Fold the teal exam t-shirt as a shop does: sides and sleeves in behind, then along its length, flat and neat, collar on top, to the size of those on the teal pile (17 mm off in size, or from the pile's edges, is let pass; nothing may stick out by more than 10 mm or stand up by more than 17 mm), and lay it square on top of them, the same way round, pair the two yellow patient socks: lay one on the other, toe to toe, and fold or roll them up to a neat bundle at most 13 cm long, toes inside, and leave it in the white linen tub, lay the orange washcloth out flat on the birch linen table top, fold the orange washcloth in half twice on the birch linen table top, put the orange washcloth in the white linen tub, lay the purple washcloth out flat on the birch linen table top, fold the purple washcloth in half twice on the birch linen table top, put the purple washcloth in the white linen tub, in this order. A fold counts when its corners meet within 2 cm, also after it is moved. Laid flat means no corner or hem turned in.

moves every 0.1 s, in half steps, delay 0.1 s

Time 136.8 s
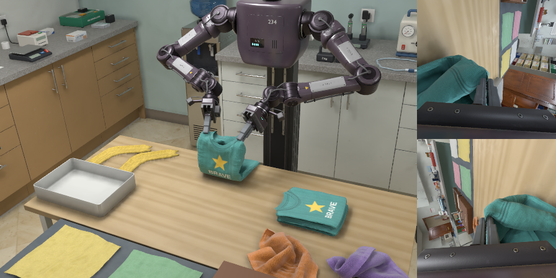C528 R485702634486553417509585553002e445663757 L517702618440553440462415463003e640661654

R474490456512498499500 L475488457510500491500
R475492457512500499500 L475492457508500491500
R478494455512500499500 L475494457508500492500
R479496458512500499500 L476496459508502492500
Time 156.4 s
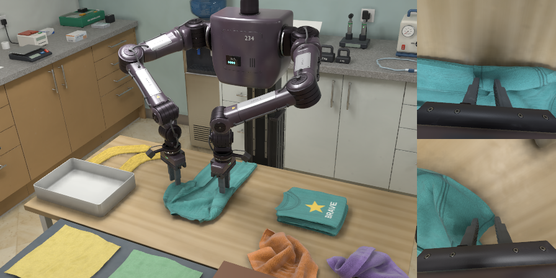C528 R455741613500600500441500581030e419633666 L502740595500600500454500411028e568640585

R502510501500492500500 L503512503
L501506503
hold
hold
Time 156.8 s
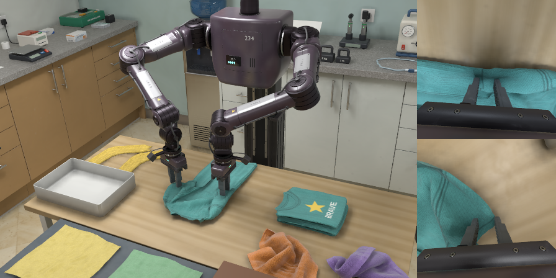C528 R455743613500600500436500577030e420634665 L502743595500600500454500411028e567641585

hold
R502498501
R503498499
L503498499
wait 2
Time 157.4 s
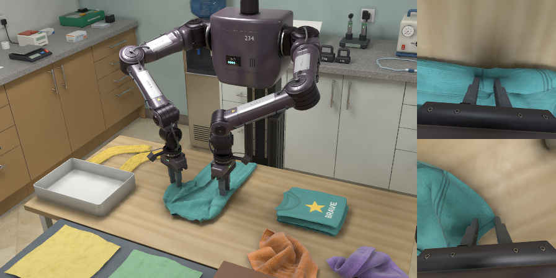C528 R455743613500600500436500577030e420634665 L502743595500600500453500411028e567641585

L502500501
hold
R502500501
R502502501
R502504501 L502502501
hold
